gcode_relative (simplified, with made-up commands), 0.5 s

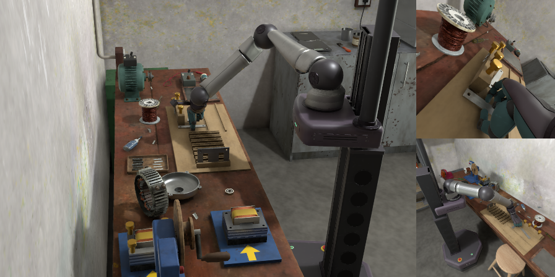R 544 -344 5, 1 -4 -100, 20 -98 4, 7, tips 18 31 106, 18 62 108, 6 44 69, -10 41 62, -22 40 56. Base. Camera 387 1650 994, 4 -89 -46, -100 -5 2

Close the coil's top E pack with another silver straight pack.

G91 G1 X-0.1 Y-0.5 Z0.8 A0.0 B0.0 C-0.5 S0.0
M100 (thumb) 0.7 3.7 -2.0
M100 (index) 0.8 -3.1 -2.0
M100 (middle) 0.0 1.0 -2.6
M100 (ring) 0.1 1.2 -2.5
M100 (little) -0.2 -0.1 -1.7
